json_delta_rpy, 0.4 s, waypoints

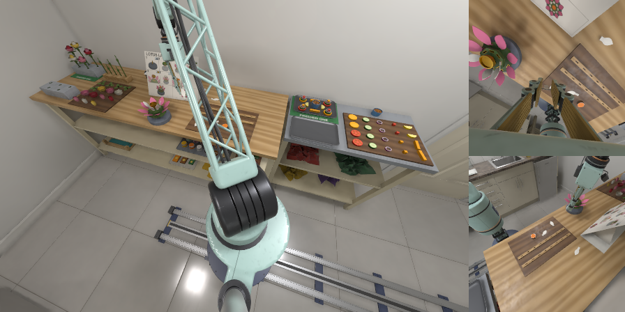R 589 -621 193, -13 23 -96, -84 -54 -2, 25. Base. Camera 3 141 745, 18 -55 -81, -95 -31 0

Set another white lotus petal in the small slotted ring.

{"arm": {"position": {"x": 141.0, "y": 47.9, "z": 9.4}, "rotation": {"roll": -2.3, "pitch": -1.7, "yaw": 24.9}, "grip": 0.00}, "base": {"forward": 0.1, "left": 0.0, "turn_left": 0.0}}
